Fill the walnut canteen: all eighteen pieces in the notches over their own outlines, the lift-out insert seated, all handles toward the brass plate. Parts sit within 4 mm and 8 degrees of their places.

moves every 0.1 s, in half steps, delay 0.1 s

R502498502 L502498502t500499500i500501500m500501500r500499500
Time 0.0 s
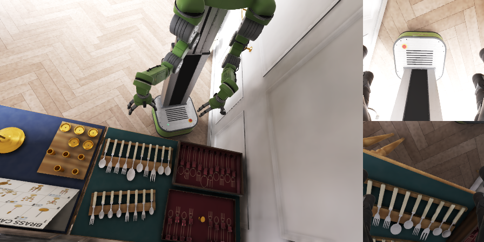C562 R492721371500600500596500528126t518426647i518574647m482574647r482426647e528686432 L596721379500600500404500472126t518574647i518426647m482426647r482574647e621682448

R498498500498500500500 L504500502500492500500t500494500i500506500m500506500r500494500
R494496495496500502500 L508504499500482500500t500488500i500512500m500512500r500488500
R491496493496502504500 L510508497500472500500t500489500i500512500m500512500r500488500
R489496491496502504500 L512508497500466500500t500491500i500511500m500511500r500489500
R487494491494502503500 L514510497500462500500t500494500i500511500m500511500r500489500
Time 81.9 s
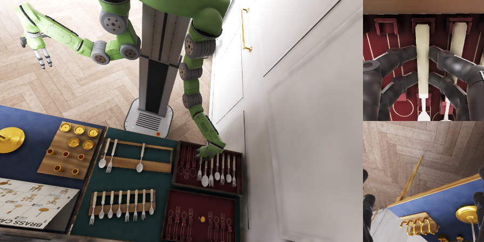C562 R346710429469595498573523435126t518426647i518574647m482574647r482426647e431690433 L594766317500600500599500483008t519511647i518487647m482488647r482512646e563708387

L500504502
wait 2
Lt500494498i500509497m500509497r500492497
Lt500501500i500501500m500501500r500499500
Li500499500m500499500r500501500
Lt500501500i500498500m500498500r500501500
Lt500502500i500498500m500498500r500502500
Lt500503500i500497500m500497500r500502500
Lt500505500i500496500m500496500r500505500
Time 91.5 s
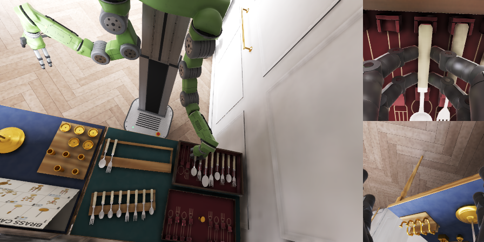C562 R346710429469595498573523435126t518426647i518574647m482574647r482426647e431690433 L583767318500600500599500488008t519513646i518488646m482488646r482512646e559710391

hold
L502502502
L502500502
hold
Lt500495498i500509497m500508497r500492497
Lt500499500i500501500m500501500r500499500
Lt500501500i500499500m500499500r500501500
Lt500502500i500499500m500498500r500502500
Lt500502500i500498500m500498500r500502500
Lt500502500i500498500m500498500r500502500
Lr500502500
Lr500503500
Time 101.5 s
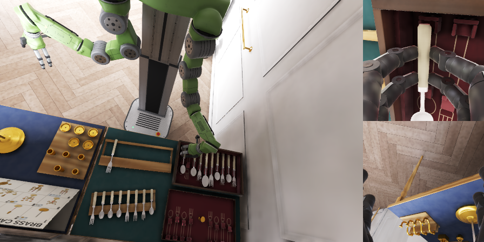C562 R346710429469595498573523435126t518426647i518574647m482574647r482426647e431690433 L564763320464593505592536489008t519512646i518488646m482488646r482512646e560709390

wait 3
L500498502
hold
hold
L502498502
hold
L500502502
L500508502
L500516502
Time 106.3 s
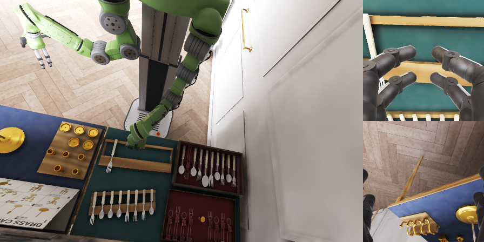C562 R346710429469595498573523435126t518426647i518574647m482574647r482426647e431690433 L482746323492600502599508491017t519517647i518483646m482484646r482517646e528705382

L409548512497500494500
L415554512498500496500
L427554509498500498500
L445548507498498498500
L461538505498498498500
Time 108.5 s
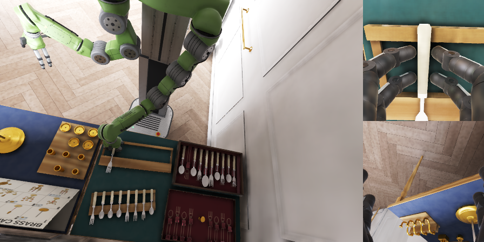C562 R346710429469595498573523435126t518426647i518574647m482574647r482426647e431690433 L455770325499600499600500492017t519516647i518483646m482484646r482517646e512698378

Lt500495500i500504500m500504500r500496500
Lt500495500
Lt500495500m500504500r500496500
Lt500500499i500499500m500499500r500496500
Lt500498499i500501500m500501500r500499500
Lt500494498i500507498m500507498r500494498
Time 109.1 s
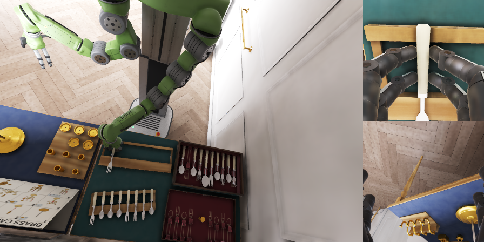C562 R346710429469595498573523435126t518426647i518574647m482574647r482426647e431690433 L455770325499600499600500492012t519513647i518485647m482485647r482513647e512698378

Lt500490497i500514495m500514495r500489495
Lt500488495i500518493m500518492r500484493
L502488502
L506476501m500516493
L526470498i500516493
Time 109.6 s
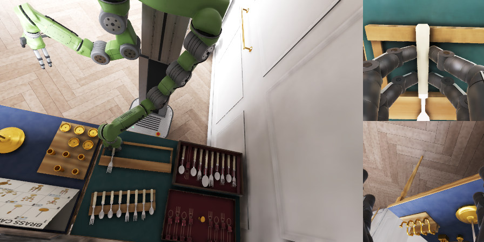C562 R346710429469595498573523435126t518426647i518574647m482574647r482426647e431690433 L455769325500600499600500492008t519511647i518487646m482488646r482512646e512698378

L550472499
L577472497
L595468495500502500500
L605470494
L611472494
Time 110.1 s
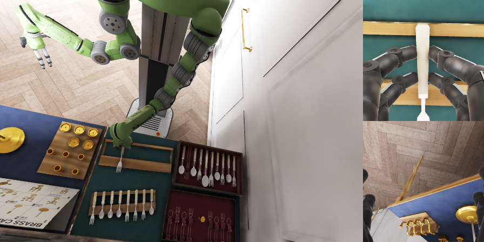C562 R346710429469595498573523435126t518426647i518574647m482574647r482426647e431690433 L474760324498600499600501491008t519511647i518487646m482488646r482512646e526705384

L613474494502502498500
L613476494
L613480492
L615482492
L615484492500502498500
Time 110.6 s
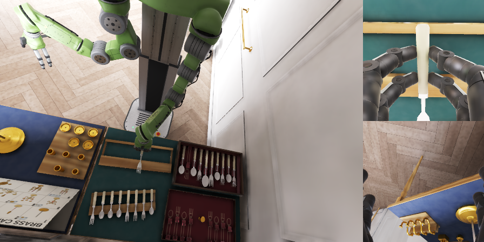C562 R346710429469595498573522435126t518426647i518574647m482574647r482426647e431690433 L500755323498600499600502490008t519511647i518487646m482488646r482512646e537709389

L615484492
L615488494
L615490494500502498500
L615494492
L617496493
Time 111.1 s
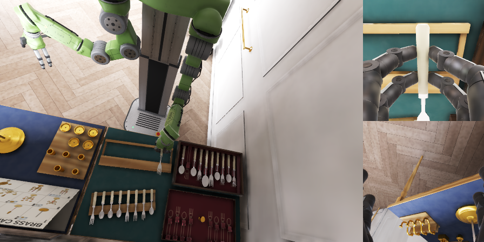C562 R346710429469595498573522435126t518426647i518574647m482574647r482426647e431690433 L532751321498600499599502489008t519511647i518487646m482488646r482512646e548709395

L617500495502502498500
L617504495
L615512494500502498500
L611520494
L599532495
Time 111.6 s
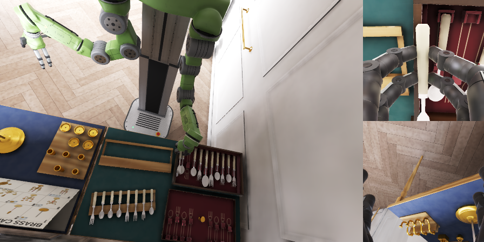C562 R346710429469595498573523435126t518426647i518574647m482574647r482426647e431690433 L562754320498600500599502487008t519511647i518487646m482488646r482512646e554709394

L581540495
L554544499
L528538499498502498500
L512524501
hold
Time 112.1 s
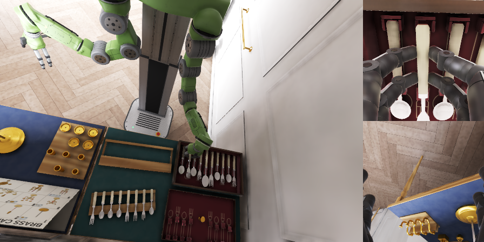C562 R346710429469595498573523435126t518426647i518574647m482574647r482426647e431690433 L574763319499600500599501486008t519511647i518487646m482488646r482512646e556710394

L502500502
hold
hold
L500506502500502500500
L500514504500506498500
L500518504
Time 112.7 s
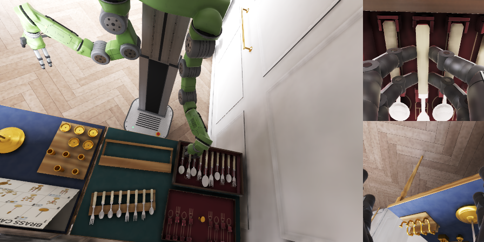C562 R346710429469595498573523435126t518426647i518574647m482574647r482426647e431690433 L574764319499600500599501485008t519511647i518487646m482488646r482512646e556711394

L500518502498502500500
L502512502
hold
hold
hold
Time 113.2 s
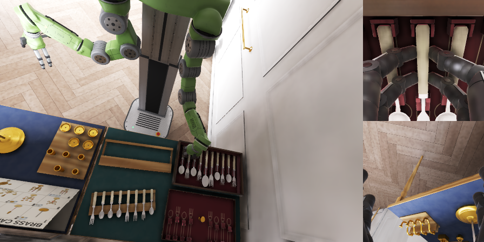C562 R346710429469595498573523435126t518426647i518574647m482574647r482426647e431690433 L574767320500600499599500484008t519511647i518487646m482488646r482512646e556711395

Lt500495498i500509497m500508497r500492497
Lt500500499i500501500m500501500r500499500
Lt500501500i500499500m500499500r500501500
Lt500501500i500498500m500498500r500502500
Lt500502500i500498500m500498500
Lt500502500i500497500m500498500r500503500
Lt500503500i500496500m500497500r500504500
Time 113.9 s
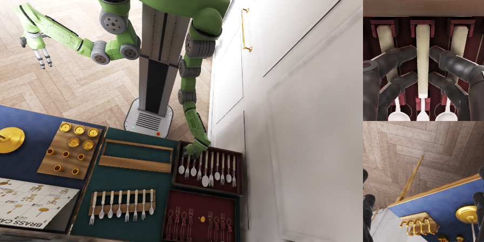C562 R346710429469595498573523435126t518426647i518574647m482574647r482426647e431690433 L574767320500600499599500484013t519514647i518484647m482485647r482514647e556711395

Lm500498500
hold
Li500498500
L500494502
L500480502
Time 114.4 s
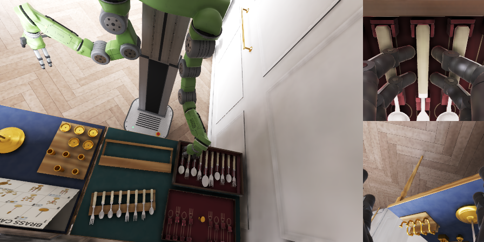C562 R346710429469595498573523435126t518426647i518574647m482574647r482426647e431690433 L574767320500600499599500484018t519516647i518482646m482483647r482517646e556711395

L500464500t500501500
L502450500i500501500
L502434500i500502500
L502416502
L502414502m500499500
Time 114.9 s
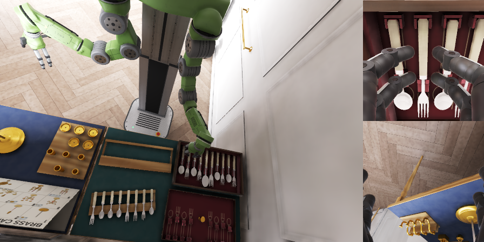C562 R346710429469595498573523435126t518426647i518574647m482574647r482426647e431690433 L574752320500600499599500484019t519517647i518482646m482483647r482518646e556708393

L500424500
L500450500
L502476500
hold
L502500502
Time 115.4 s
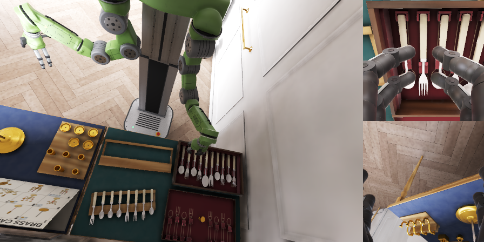C562 R346710429469595498573523435126t518426647i518574647m482574647r482426647e431690433 L574741319500600499599500484019t519517647i518483646m482482647r482518646e557704391

hold
B500501496
B501503486
B502506471
B502510456
B503513443
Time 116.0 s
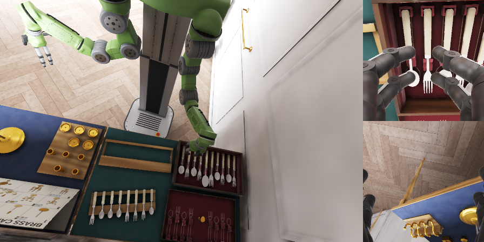C562 R346710437469595500569523431126t518426647i518574647m482574647r482426647e433690438 L568741315500600499598500478019t519517647i518483646m482482647r482518646e555704386

B504515433
B504516427
B504517425
B504516426
B504515431
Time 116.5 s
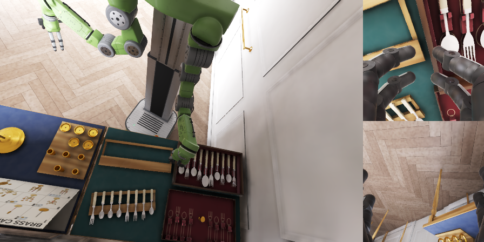C562 R358710473470595508550523416126t518426647i518574647m482574647r482426647e441690453 L542741300500600499589500455019t519517647i518483646m482482647r482518646e546704372

B504513439
B503511451
B502508465
B501504480
hold
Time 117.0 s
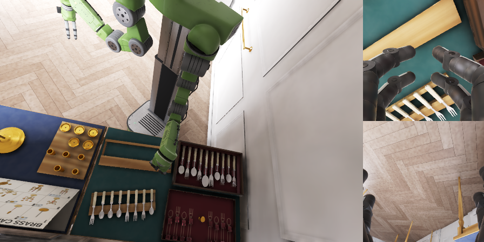C562 R370710496472595513535523409126t518426647i518574647m482574647r482426647e447690460 L521742293500600499580500440019t519517647i518483646m482482647r482518646e539704364

hold
hold
hold
hold
hold
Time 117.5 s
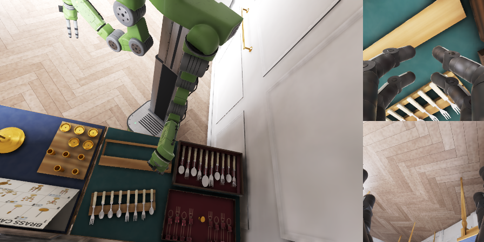C562 R371710498472595513533523408126t518426647i518574647m482574647r482426647e448690461 L520741293500600499579500439019t519517647i518483646m482482647r482518646e539704364

R502504500 L502504500
R502518502e500518500 L502516502e500518500
R502532502e500534500 L502532502e500534500
R502540502e500542500 L502542502e500542500
R502534500e500538500 L502536500e500538500
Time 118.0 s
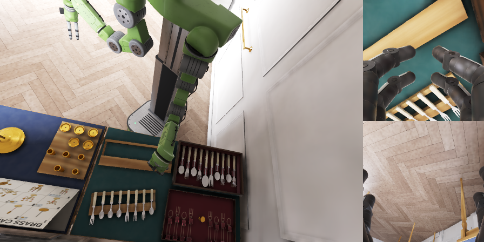C562 R371715497472595513533523408126t518426647i518574647m482574647r482426647e448696461 L520746293500600499579500439019t519517647i518483646m482482647r482518646e539710364

R502520500e500524500 L502522500e500526498
Le500510498
hold
hold
hold
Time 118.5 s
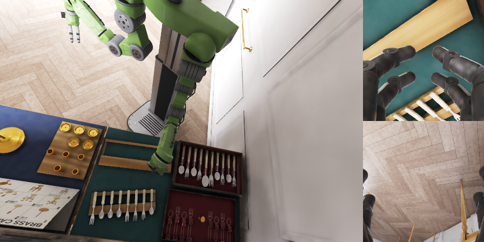C562 R371718497472595513533523409126t518426647i518574647m482574647r482426647e448698461 L520750293500600499579500439019t519517647i518483646m482482647r482518646e539713364

R502500500 L504498498t500501500i500499500
L518496484498496500500t500506500i500494500m500494500r500506500e503492490
L537494465496490500500t500508500i500492500m500493500r500507500e506490480
L555494449494482497500t500506500e509492471
L566496440492478497500e511496465
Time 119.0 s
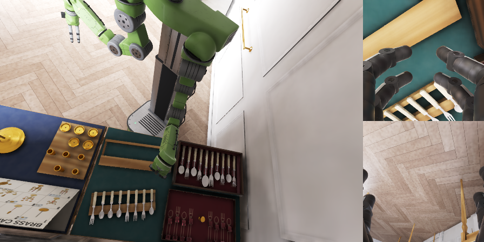C562 R371718497472595513533523408126t518426647i518574647m482574647r482426647e448698460 L526749287501600497583498445032t519524647i518476646m482476647r482524647e540711360

L572498432488472497500
L577498429486468497500
L577500427484464497500
L577500427482462496500
L577502429482460498500
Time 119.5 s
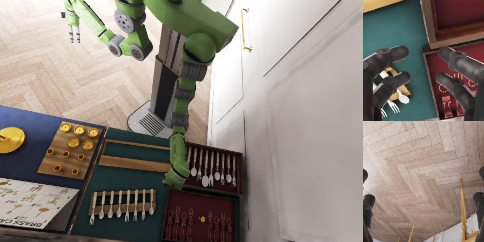C562 R371718497472595513533523409126t518426647i518574647m482574647r482426647e448698461 L544749270505599488594492468034t519525647i518475646m482475647r482525647e543711351

L577504429480460500500
L575504429478458500500
L575504429478458502500
L575506427478460502500
L577508429480462504500
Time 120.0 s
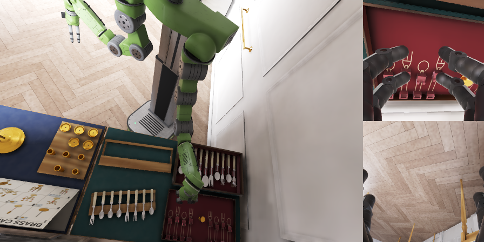C562 R371718497472595513533523408126t518426647i518574647m482574647r482426647e448698461 L566751249512596474599490509034t519525647i518475646m482475647r482525647e550708340

L577508429480464504500
L575506429480466504500
L568506434482472504500
L559506443484476505500
L546506456488482503500
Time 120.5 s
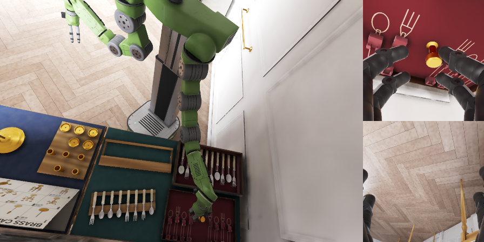C562 R371718497472595513533523409126t518426647i518574647m482574647r482426647e448698461 L585753231516592464593498537034t519525647i518475646m482475647r482525647e558700329

L533504469490488501500
L517502486
L506500497
hold
hold
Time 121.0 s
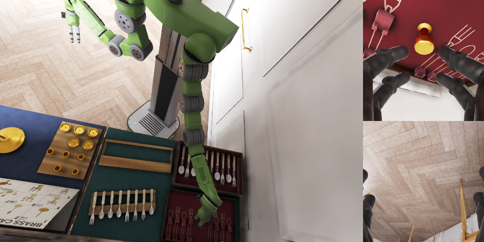C562 R371718497472595513533523409126t518426647i518574647m482574647r482426647e448699461 L590754226518590461591500542034t519525647i518475646m482475647r482525647e560697326

hold
hold
L498498502
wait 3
L502506502500498502500
L504516502
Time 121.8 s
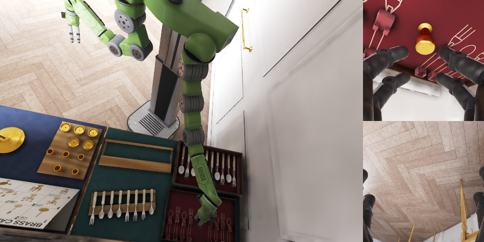C562 R371718497472595513533523409126t518426647i518574647m482574647r482426647e448699461 L589754226518590461591500542034t519525647i518475646m482475647r482525647e560697326

L504524502
L502526500
L500530502
L500528502
L500526504
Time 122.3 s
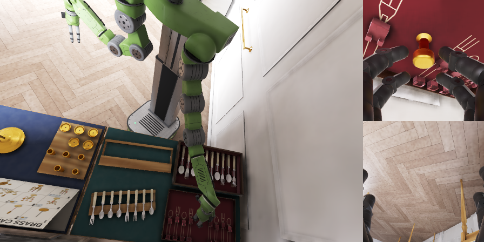C562 R371718497472595513533523409126t518426647i518574647m482574647r482426647e448699461 L590762226518591462590501543034t519525647i518475646m482475647r482525647e560697325

L500518502
L500510502
hold
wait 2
Lt500494500i500504500m500505500r500495500
hold
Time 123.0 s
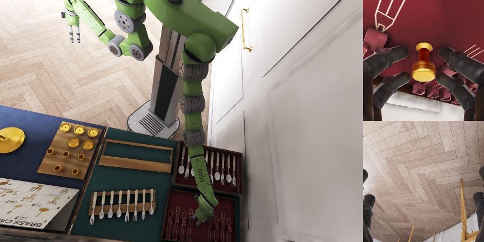C562 R371718497472595513533523409126t518426647i518574647m482574647r482426647e448699461 L590765226518591461590501543034t519525647i518475646m482475647r482525647e560696325

Lt500494500i500504500m500505500r500495500
Lt500494500i500504500m500505500r500495500
Lt500494500i500504500m500505500r500495500
Lt500494500i500504500m500505500r500495500
Lt500494500i500504500m500505500r500495500
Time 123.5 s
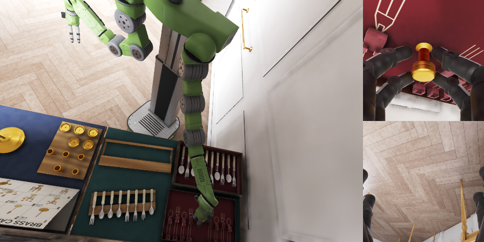C562 R371718497472595513533523409126t518426647i518574647m482574647r482426647e448699461 L590765226518591461590501543017t519514647i518481646m482483647r482517647e560696325

Lt500494500i500504500m500505500r500495500
Lt500494500i500504500m500505500r500495500
Lt500494500i500504500m500505500r500495500
Li500504500m500506500r500495500
Li500504500m500506500r500495500
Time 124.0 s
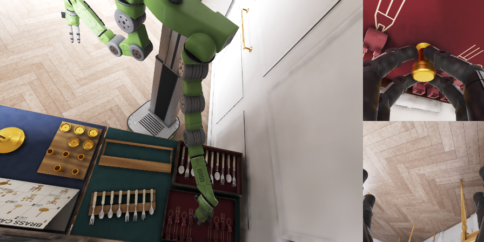C562 R371718497472595513533523409126t518426647i518574647m482574647r482426647e448699461 L590765226518591461590501543004t519506647i518486646m482489647r482511647e560696325

L502496502i500504501m500505500r500495500
L502492502i500504501
L500486502i500505500
L500478502m500503499
L500466502t500492496i500511495m500513494r500488494
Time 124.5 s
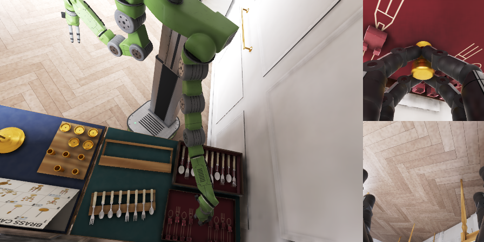C562 R371718497472595513533523409126t518426647i518574647m482574647r482426647e448699461 L590764227518591462590501543000t519505647i518491648m482493648r482507648e560697325

L500454500t499487493i500516491m500519490r500482490
L500442500t499483490i500523487m500526485r500475486
L500434502t499476485i500533478m500536476r500465477
L500432502t499470479i500541469m500543466r500458467
L500440504t499468476i500543464m500546460r500456462
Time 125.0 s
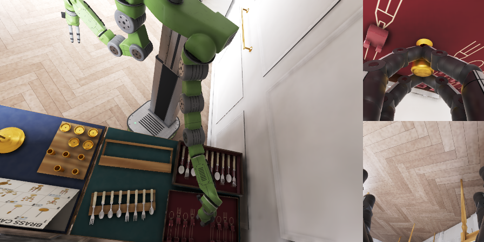C562 R371718497472595513533523409126t518426647i518574647m482574647r482426647e448699461 L590754226517591461590501543000t519503646i518493646m482494647r482504646e560697326

L500450502t499468476i500543465m500546461
L500460502t499470477i500542466m500545462r500457464
L500472502t499469477i500543465m500545461r500457463
hold
hold
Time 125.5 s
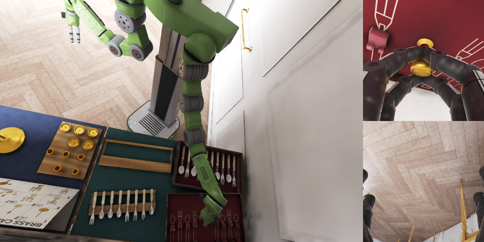C562 R371718497472595513533523409126t518426647i518574647m482574647r482426647e448699461 L590743226517591461590501543000t519502645i518493646m482495647r482504646e560695325

hold
Lt499468477
hold
L500492504t499470477
hold
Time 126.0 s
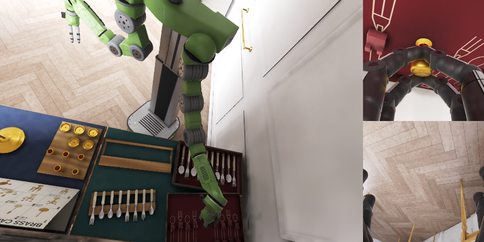C562 R371718497472595513533523409126t518426647i518574647m482574647r482426647e448699461 L590743226517591462590501543000t519502645i518493646m482495647r482504646e560695325

hold
Lt500469477
hold
R500500504
R500490504e500490500 L500484504e500490498
